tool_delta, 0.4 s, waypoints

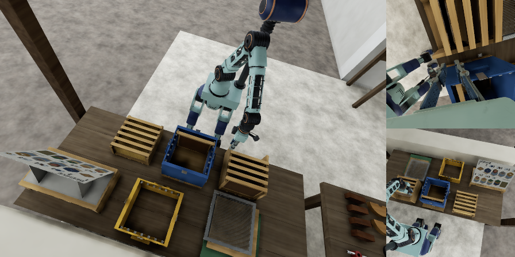R 388 976 539, -1 100 0, -28 0 -96, 25. Base. Camera 1228, 12 83 54, 99 -15 0

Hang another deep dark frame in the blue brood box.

R643498524500501499500 B500500500
